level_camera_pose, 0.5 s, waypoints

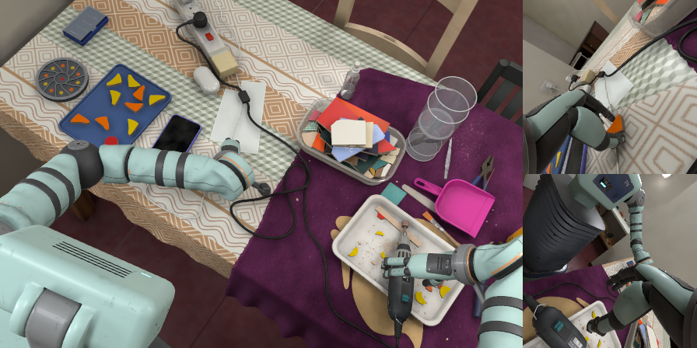R 324 984 282, -9 99 9, -97 -11 21, 61, tips 12 3 105, 18 76 105, 3 76 105. L 0 1143 577, -13 99 8, -3 7 -100, 13, tips 12 -21 105, 13 -57 106, 6 -37 62. Base. Camera 1155, 6 90 44, 100 -7 0
R581746321491599509403489521061t500500500i500500500m500500500 L500786394487599508497507400013t500500500i500500500m500500500 B500500500

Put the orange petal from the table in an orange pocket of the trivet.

Ri499501500 L500786394487599508497508400000t501491498i501510498m500501498
